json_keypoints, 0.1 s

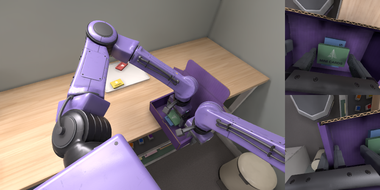R 410 116 884, 0 0 -100, 16 99 0, 13. L 438 241 892, 0 0 -100, 16 99 0, 90. Base. Head 53 50. Camera 97 61 1476, 39 51 -77, 79 -61 0
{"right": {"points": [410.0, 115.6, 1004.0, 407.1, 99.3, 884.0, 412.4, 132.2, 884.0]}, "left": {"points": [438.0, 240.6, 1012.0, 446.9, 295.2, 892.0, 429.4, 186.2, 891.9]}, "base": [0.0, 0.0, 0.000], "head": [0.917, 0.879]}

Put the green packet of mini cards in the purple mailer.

{"right": {"points": [410.4, 115.6, 1003.8, 408.0, 105.7, 883.8, 411.2, 125.5, 883.8]}, "left": {"points": [438.2, 245.8, 1066.8, 447.1, 300.3, 946.8, 429.6, 191.4, 946.8]}, "base": [-0.2, 0.0, 0.000]}
